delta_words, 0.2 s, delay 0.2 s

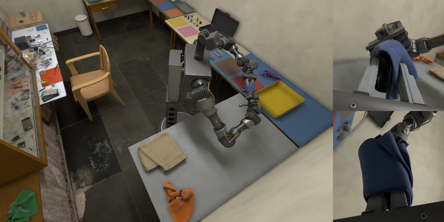R 685 962 868, 18 -1 98, -75 -64 13, 7. L 694 961 914, -19 0 -98, -98 0 19, 30. Base. Camera 2038, 1 83 56, 100 -1 0

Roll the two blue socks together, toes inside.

R right 2 down 1 away 10 open 1 L away 1 tipaway 0 B500500500
